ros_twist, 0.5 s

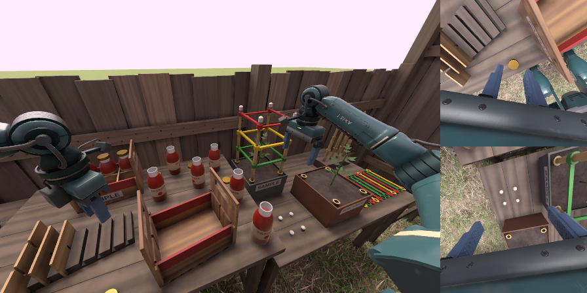R 460 -459 264, -1 0 -100, 100 0 -1, 110. L 419 171 254, 0 -1 -100, -65 -76 1, 35. Base. Camera 115 -30 564, 82 -29 -50, -33 -94 0

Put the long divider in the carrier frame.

right_twist: {linear: {x: 0.000, y: 0.000, z: 0.000}, angular: {x: 0.00, y: 0.00, z: 0.00}}
right_gripper: {position: 0.110}
left_twist: {linear: {x: 0.067, y: 0.228, z: -0.001}, angular: {x: 0.01, y: 0.01, z: 0.78}}
left_gripper: {position: 0.039}
cmd_vel: {linear: {x: 0.000, y: 0.000}, angular: {z: 0.000}}
